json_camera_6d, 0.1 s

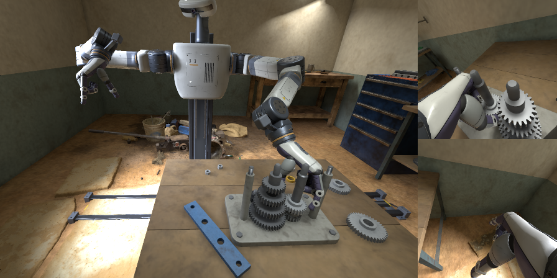R -375 -143 646, 26 93 24, -53 35 -78, 72, tips 15 -12 123, 15 106 124, 7 44 75, -10 40 66, -22 39 60. L 209 144 445, -15 98 10, -81 -18 56, 35, tips 15 -12 124, 16 -81 125, 6 -44 76, -10 -41 65, -21 -39 59. Base. Camera 386, 3 -90 -43
{"right": {"position": [-0.375, -0.143, 0.646], "rotation": [0.809, -0.078, -0.582, -0.525, 0.348, -0.777], "gripper": 0.072, "thumb": [0.015, -0.012, 0.123], "index": [0.015, 0.106, 0.124], "middle": [0.007, 0.044, 0.075], "ring": [-0.010, 0.040, 0.066], "little": [-0.022, 0.039, 0.060]}, "left": {"position": [0.209, 0.144, 0.445], "rotation": [-0.572, -0.004, -0.820, -0.807, -0.179, 0.563], "gripper": 0.035, "thumb": [0.015, -0.012, 0.124], "index": [0.016, -0.081, 0.125], "middle": [0.006, -0.044, 0.076], "ring": [-0.010, -0.041, 0.065], "little": [-0.021, -0.039, 0.059]}, "base": [0.000, 0.000, 0.000]}

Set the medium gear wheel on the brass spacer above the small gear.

{"right": {"position": [-0.375, -0.143, 0.646], "rotation": [0.810, -0.077, -0.582, -0.525, 0.348, -0.777], "gripper": 0.072, "thumb": [0.015, -0.012, 0.123], "index": [0.015, 0.106, 0.124], "middle": [0.006, 0.044, 0.075], "ring": [-0.010, 0.040, 0.067], "little": [-0.021, 0.039, 0.060]}, "left": {"position": [0.210, 0.139, 0.442], "rotation": [-0.571, -0.004, -0.821, -0.807, -0.182, 0.562], "gripper": 0.035, "thumb": [0.015, -0.012, 0.124], "index": [0.016, -0.081, 0.125], "middle": [0.006, -0.045, 0.077], "ring": [-0.010, -0.040, 0.066], "little": [-0.021, -0.039, 0.059]}, "base": [0.000, 0.000, 0.000]}
